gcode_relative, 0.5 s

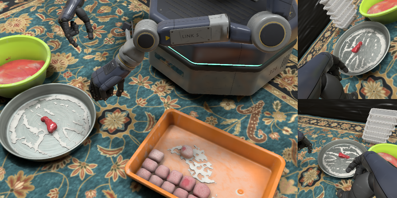R 446 -204 193, 0 57 -82, 100 0 0, 27, tips 15 17 125, 15 76 126, 6 44 74, -10 41 66, -21 39 60. L 511 8 145, 1 -1 -100, -90 43 -1, 32, tips 15 -15 124, 15 -79 125, 7 -44 74, -10 -40 65, -21 -39 58. Camera 885 601 897, -45 -50 -74, -74 67 0

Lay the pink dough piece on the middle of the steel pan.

T1 G91 G1 X0.0 Y0.0 Z0.0 A0.0 B0.0 C0.0 S27.8
T2 G91 G1 X-12.7 Y30.9 Z28.4 A0.0 B0.0 C0.0 S31.4
T2 M100 (ring) 0.0 -0.1 0.9
T2 M100 (little) -0.3 0.0 1.6
